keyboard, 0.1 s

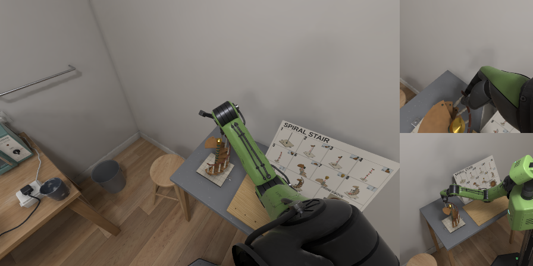R 108 520 514, -4 100 6, 47 -3 88, 0, tips 15 40 124, 16 55 125, 7 44 68, -10 41 60. Base. Head -29 46. Camera 760, 0 72 70, 100 0 0

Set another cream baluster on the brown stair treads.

> f1
